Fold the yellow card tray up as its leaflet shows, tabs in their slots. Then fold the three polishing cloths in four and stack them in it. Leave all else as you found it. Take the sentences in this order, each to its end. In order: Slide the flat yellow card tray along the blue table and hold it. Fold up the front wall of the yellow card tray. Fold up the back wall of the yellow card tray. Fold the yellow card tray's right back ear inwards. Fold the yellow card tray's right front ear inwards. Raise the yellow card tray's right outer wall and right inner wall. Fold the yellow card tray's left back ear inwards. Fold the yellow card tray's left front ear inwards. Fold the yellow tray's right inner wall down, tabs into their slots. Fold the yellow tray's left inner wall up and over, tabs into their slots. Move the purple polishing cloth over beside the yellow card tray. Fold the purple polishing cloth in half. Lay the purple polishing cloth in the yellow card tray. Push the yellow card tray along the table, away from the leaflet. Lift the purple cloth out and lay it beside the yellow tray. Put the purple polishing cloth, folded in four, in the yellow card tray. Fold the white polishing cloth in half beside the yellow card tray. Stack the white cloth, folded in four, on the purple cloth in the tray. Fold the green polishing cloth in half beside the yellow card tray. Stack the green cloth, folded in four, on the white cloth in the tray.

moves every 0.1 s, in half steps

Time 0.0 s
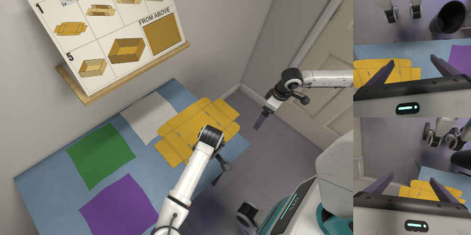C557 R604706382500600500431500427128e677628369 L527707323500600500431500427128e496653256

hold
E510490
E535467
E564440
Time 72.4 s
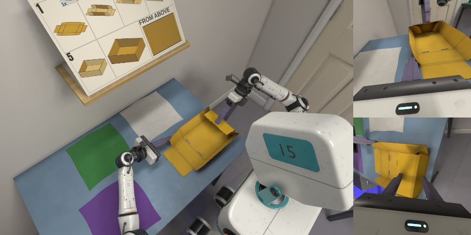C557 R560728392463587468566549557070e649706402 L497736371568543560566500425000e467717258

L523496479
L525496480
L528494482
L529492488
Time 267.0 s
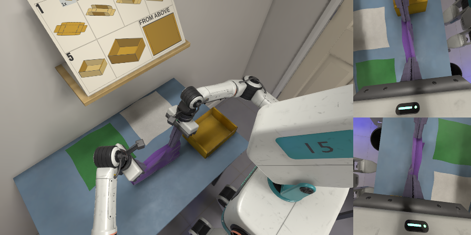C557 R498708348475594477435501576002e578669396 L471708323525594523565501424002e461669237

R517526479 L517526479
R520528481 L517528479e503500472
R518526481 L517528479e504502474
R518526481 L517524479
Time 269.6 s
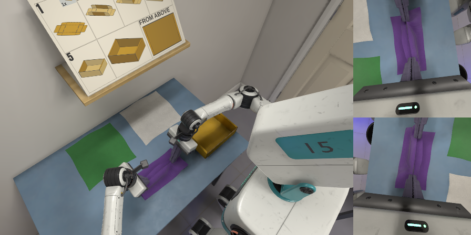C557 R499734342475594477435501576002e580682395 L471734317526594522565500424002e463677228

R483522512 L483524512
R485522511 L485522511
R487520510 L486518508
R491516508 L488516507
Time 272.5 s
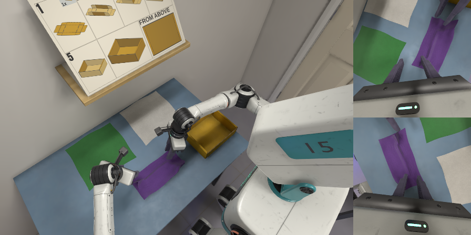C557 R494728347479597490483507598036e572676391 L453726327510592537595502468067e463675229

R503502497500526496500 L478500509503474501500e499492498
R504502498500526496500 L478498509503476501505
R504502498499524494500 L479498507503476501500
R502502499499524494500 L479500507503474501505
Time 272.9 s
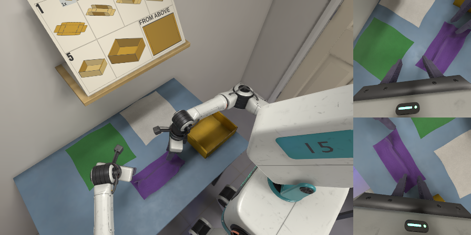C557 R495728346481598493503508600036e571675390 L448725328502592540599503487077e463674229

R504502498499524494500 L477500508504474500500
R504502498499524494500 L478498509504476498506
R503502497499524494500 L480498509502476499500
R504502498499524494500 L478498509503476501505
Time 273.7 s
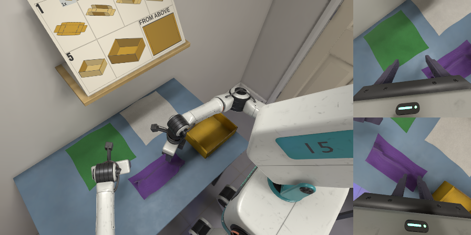C557 R496729345490599499541506591036e566674386 L438725332487590541597502526098e462675231

R506502498500524496500 L477498508502474499500
R504502498499524494500 L479498507503474501506
R503500497499524494500 L478500505503476501500
R503500497499524494500 L479500507503476501505
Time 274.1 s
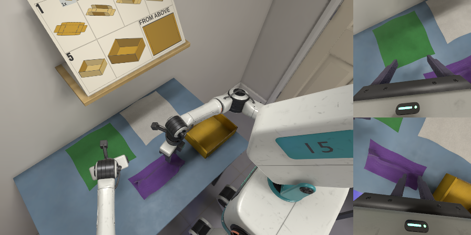C557 R497729345494600500557504582039e565674384 L433725333479589540590502544109e462675233

R503500497499524494500 L479498507503476501500
R504502498499524494500 L480498504502476499504
R504502498500522496500 L482500503502476499500
R505502496500520496500 L485500504503480501500
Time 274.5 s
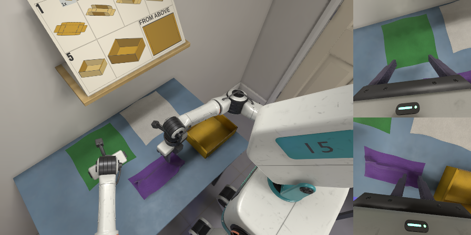C557 R498729344498600501571501571039e563674383 L429725334472589537580501559113e462675236

R503500497500516496500 L487500506503484501500
R502500499498512496500 L488500503502488499500
R500500500 L494500501500494500500
L498498501500498500503
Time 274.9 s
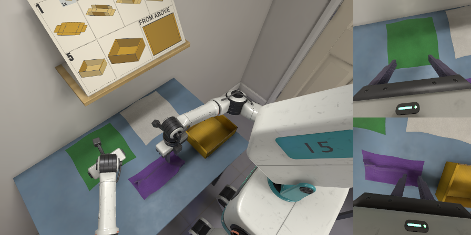C557 R498729344500600500576500565039e562674382 L427725335470589535576500565113e462675238

hold
hold
hold
hold
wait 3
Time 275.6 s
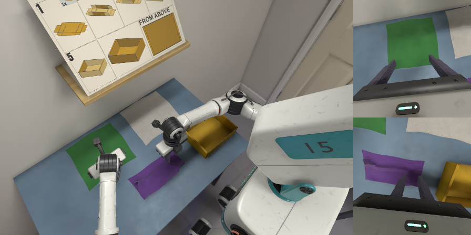C557 R498729344500600500576500565039e562674382 L427724335470589535576500565116e462675238

hold
hold
R500504500e498512496 L512502493500504500492
R500508500e502512499 L528504484500506500478
R502514499 L536506478500508500500
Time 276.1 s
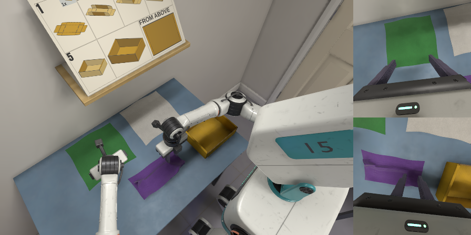C557 R498730344500600500576500565039e562676381 L430725333470588536577500563113e462675235

R500516500 L542508476500510500465
R500520500 L549508472500512500500
R500520500 L555508470500514500484
R500520500 L556510469500514500500
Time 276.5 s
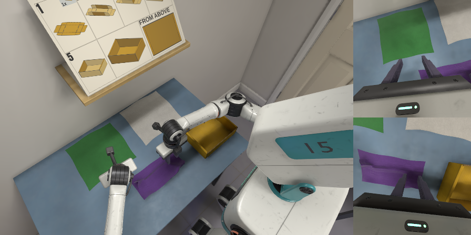C557 R498734344500600500576500565039e563678381 L441726327473588539583500556061e463676226

R500522500 L556510469500514500484e510492458
R500522500 L556510469499514498500e510488458
R500520500 L556508469499512498484
R500518500503500501500 L554512468499512498500
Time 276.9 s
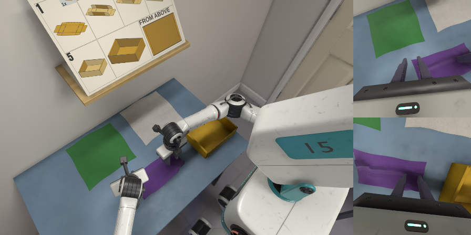C557 R498739344500600500576500565039e563680381 L453728320477588541588500548029e466674217

R500516500 L552516469500514500493
R499514498 L547522473500512500500
R500510500 L542530476
L531534482499504498500
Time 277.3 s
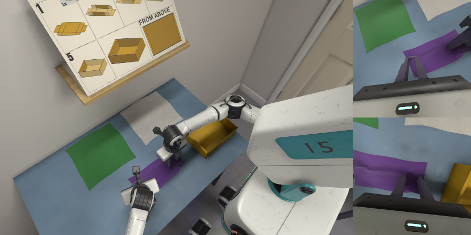C557 R498742344500600501576500565039e563681381 L464733314480588543591501541022e469674210

L522536486
L513534490
L507530495
L499518503
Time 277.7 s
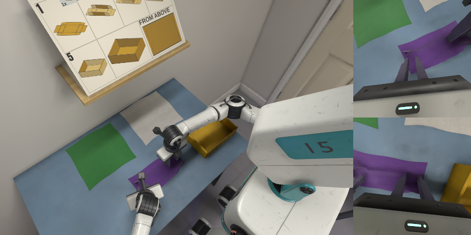C557 R498742344500600501576500565039e563681381 L467740312481588543592500540022e470676209

L492506508
L488500514
L485498520
L481500521
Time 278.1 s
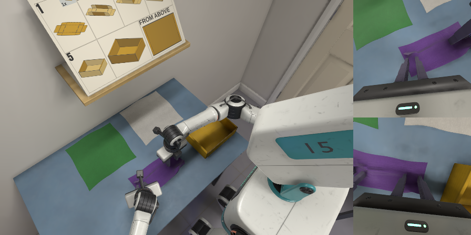C557 R498742344500600501576500565039e563681381 L465741315481588543592500540022e469677211

L481500521
L479500522
L480500524
L480500524
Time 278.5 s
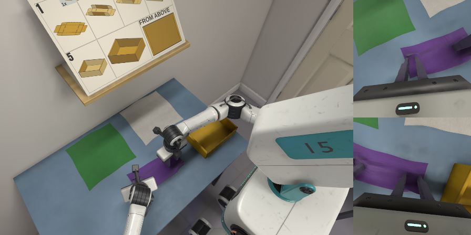C557 R498742344500600501576500565039e563681381 L460741320481588543592500540022e467679216

L482498523
L481498521
L484500518
L487500514
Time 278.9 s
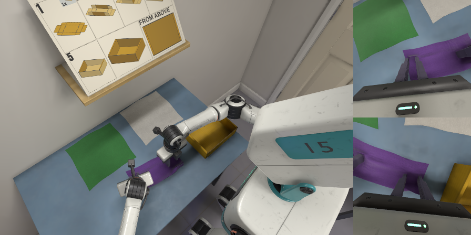C557 R498742344500600501576500565039e563681381 L456741324481588543592500540022e466680220

L491498510
L491492508
L488482507
L484476509e495486509
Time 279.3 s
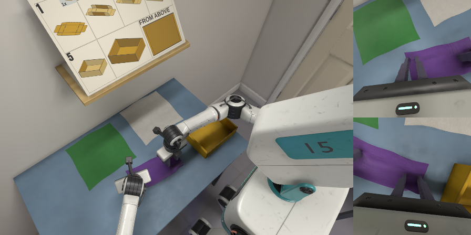C557 R498742344500600501576500565039e563681381 L454739327481588543592500540022e465680222

L480474509500498500516
L474478511500494500500
L466480512500488500535
L462480512500486500500
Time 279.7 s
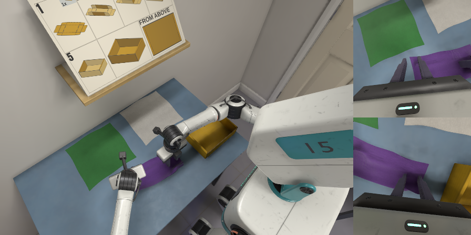C557 R498742344500600501576500565039e563681381 L448734329479588542590500544049e464678225

L457484512500486500526
L455486513501484502500
L455484513501484502518
L457484512500486500500
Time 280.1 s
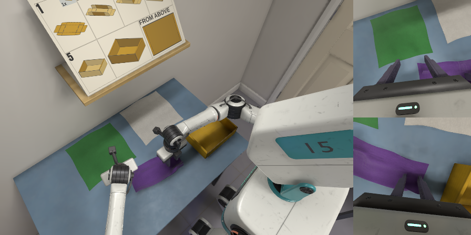C557 R498742344500600501576500565039e563681381 L439731332474588540584500554094e463677230

L459486511500486500514
L463488509501486502500
L467490510501488502507
L471492508500490500500
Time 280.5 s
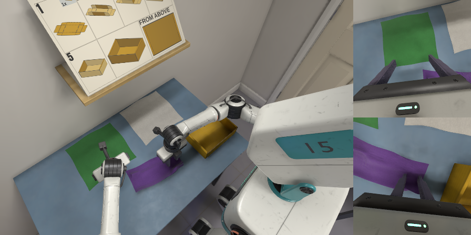C557 R498742344500600501576500565039e563681381 L430728334471588537578500562115e462676235

L476492506500492500500
hold
L496498500
hold
hold
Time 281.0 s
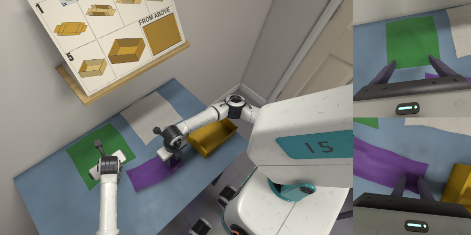C557 R498742344500600501576500565039e563681381 L427727335469588536576500565115e462676237

R498502501498508501500
R498502501497518499500
R496502502497522499500
R496500500500520500500
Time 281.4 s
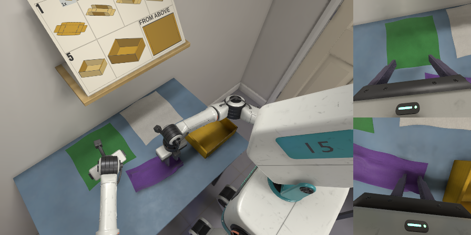C557 R498742344500600499582500557039e563682381 L427727335469588536576500565115e462676237

R497500499500512500500
hold
hold
R500502500
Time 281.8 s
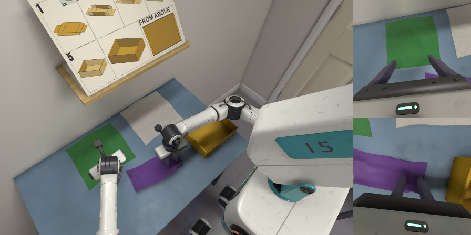C557 R498742344500600499585500553039e563682380 L427727335469588536576500565115e462676237

R500506500
R500508500
R500510500
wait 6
R500508500498500501496
hold
